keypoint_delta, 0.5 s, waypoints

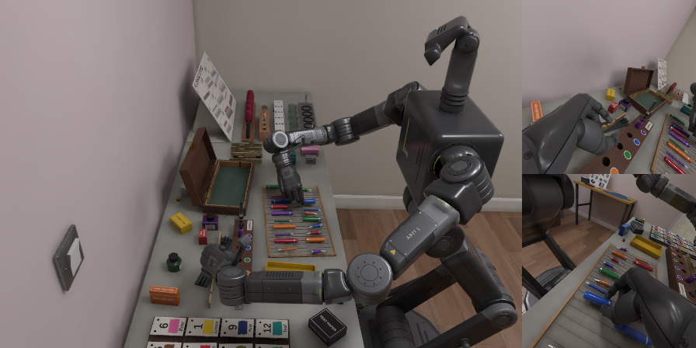R 157 946 1253, 35 94 4, 12 0 -99, 2, tips 15 35 124, 16 59 125, 6 44 66, -10 41 58, -21 40 53. L -78 868 910, 31 55 77, 89 10 -44, 11, tips 15 -29 124, 15 -66 125, 7 -43 74, -10 -40 66, -21 -39 59. Base. Camera 980, 1 56 83, 100 -2 0

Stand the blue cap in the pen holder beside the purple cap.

R504436424384513488381513497t501509498i501492498m500501497r500502498l500501499 L500500500497500502505501498t500500500i500500500m500500500r500500500l499500499 B500500500
